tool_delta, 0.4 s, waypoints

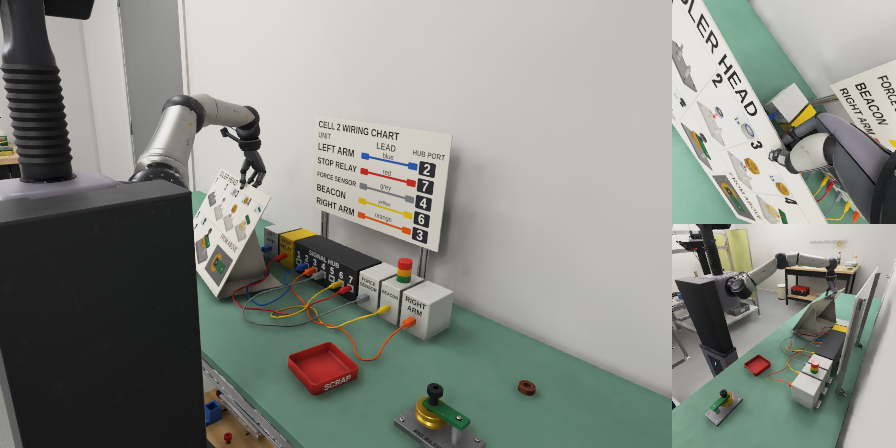R -258 328 1288, -37 86 -35, 63 51 59, 0, tips 13 34 104, 18 44 106, 3 43 104, -12 39 102. Base. Camera 585, 1 32 95, 100 -4 0

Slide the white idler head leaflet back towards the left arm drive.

R495507495500491486500t502532481i497478488m501495497r504492495 B500500500
